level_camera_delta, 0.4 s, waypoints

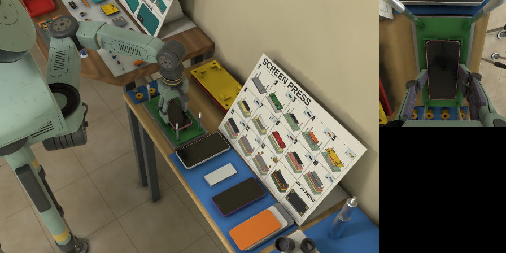R -59 1059 946, 0 100 0, -86 0 -52, 64. Camera 1099, -1 77 64, 100 1 0

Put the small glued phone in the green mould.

R500509499500500500512
